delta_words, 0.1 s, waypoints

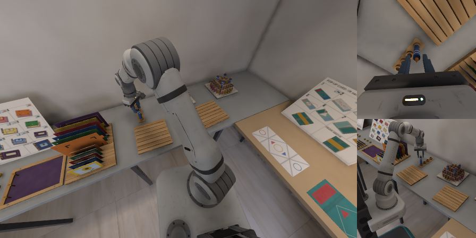R -268 570 517, 0 100 0, -35 0 -94, 33. Camera 1482, 0 79 61, 100 0 0

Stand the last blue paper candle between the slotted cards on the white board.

R down 11 cw 1
